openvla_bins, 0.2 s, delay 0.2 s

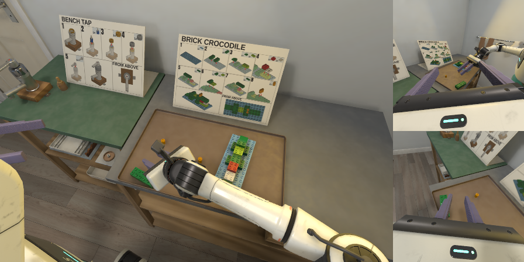R -142 87 675, -51 -6 86, 73 -55 40, 39. L -420 20 526, 96 -17 20, 26 56 -78, 128. Base. Camera 692, -1 -60 -80

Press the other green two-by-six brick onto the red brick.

119 140 138 128 116 115 77 128 128 128 128 128 128 255 128 128 128
